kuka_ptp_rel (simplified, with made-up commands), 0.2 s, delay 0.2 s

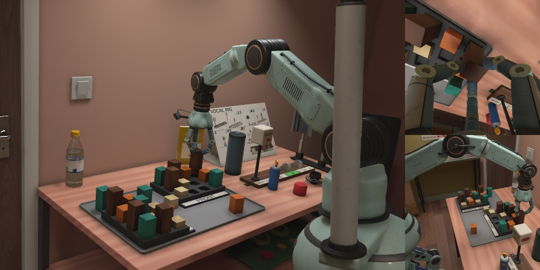R joints 21 51 59 4 61 77, 585 -236 128, 0 0 -100, -17 -99 0, 32, tips 0 -21 145, 23 12 145, -22 12 146. Torso joints 241. Base. Camera -327 1061 646, 55 -79 -28, -80 -59 11

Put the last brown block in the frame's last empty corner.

PTP_REL {A1 -0.02, A2 0.32, A3 0.00, A4 0.01, A5 -0.32, A6 -0.01}
GRIP(17.8)
